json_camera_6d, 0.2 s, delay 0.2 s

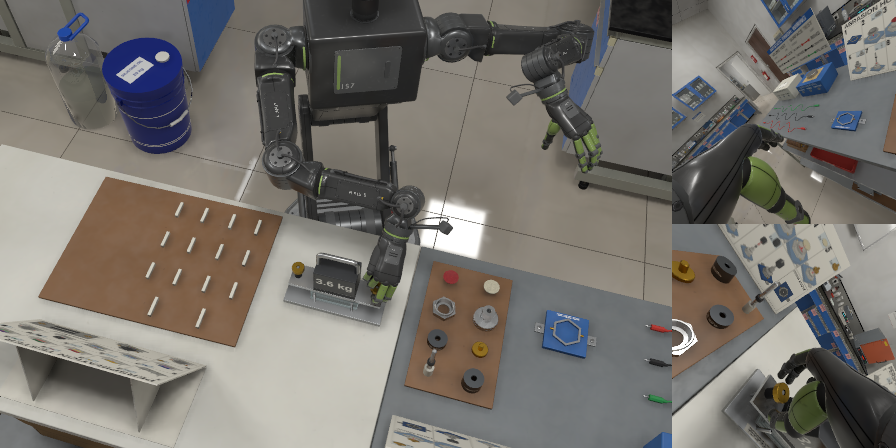R 100 141 1605, -29 50 82, -12 83 -55, 44, tips 15 17 124, 24 76 125, 6 76 125, -10 41 63, -22 40 56. L 530 -157 1611, 14 71 69, -60 -49 63, 96, tips 15 12 123, 21 -106 124, 4 -106 125, -13 -107 122, -28 -104 102. Base. Camera 1510, 2 -56 -83
{"right": {"position": [0.100, 0.141, 1.605], "rotation": [0.949, 0.257, 0.183, -0.118, 0.827, -0.550], "gripper": 0.044, "thumb": [0.015, 0.017, 0.124], "index": [0.024, 0.076, 0.125], "middle": [0.006, 0.076, 0.125], "ring": [-0.010, 0.041, 0.063], "little": [-0.022, 0.040, 0.056]}, "left": {"position": [0.530, -0.157, 1.611], "rotation": [-0.787, 0.505, -0.355, -0.600, -0.494, 0.629], "gripper": 0.096, "thumb": [0.015, 0.012, 0.123], "index": [0.021, -0.106, 0.124], "middle": [0.004, -0.106, 0.125], "ring": [-0.013, -0.107, 0.122], "little": [-0.028, -0.104, 0.102]}, "base": [0.000, 0.000, 0.000]}

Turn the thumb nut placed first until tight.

{"right": {"position": [0.099, 0.141, 1.603], "rotation": [0.949, 0.257, 0.183, -0.118, 0.827, -0.550], "gripper": 0.043, "thumb": [0.015, 0.018, 0.124], "index": [0.024, 0.076, 0.125], "middle": [0.006, 0.076, 0.125], "ring": [-0.010, 0.040, 0.066], "little": [-0.022, 0.040, 0.059]}, "left": {"position": [0.530, -0.157, 1.611], "rotation": [-0.787, 0.505, -0.355, -0.600, -0.494, 0.629], "gripper": 0.096, "thumb": [0.015, 0.012, 0.123], "index": [0.021, -0.106, 0.124], "middle": [0.004, -0.106, 0.125], "ring": [-0.013, -0.107, 0.122], "little": [-0.028, -0.104, 0.102]}, "base": [0.000, 0.000, 0.000]}
